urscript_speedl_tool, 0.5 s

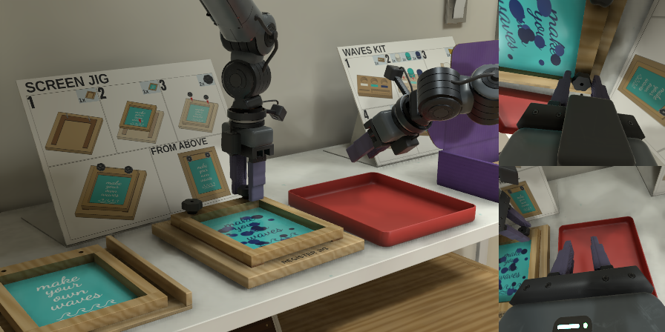R 206 327 1241, -47 62 63, 80 0 60, 34. L -6 394 1220, 0 100 0, -61 0 80, 41. Base. Camera 450, 0 27 96, 100 1 0

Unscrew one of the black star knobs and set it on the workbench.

speedl(in_tool([0.000, 0.000, 0.000, 0.00, 0.00, 0.00]), a=5) # right
rq_move(162) # right
speedl(in_tool([0.001, 0.000, 0.000, 0.00, 0.00, 2.08]), a=5) # left
rq_move(144) # left
set_base([0.000, 0.000, 0.000])
